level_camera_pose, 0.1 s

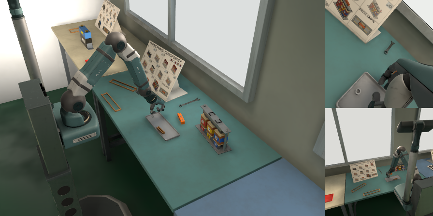R -40 1100 1459, -10 99 -2, 82 10 56, 11, tips 17 28 106, 17 65 108, 7 43 74. Base. Camera 1994, 0 59 81, 100 1 0
R490775615490599498582510556011t500500500i500500500m500500500 B500500500

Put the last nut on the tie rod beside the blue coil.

R485779616489599497581511558011
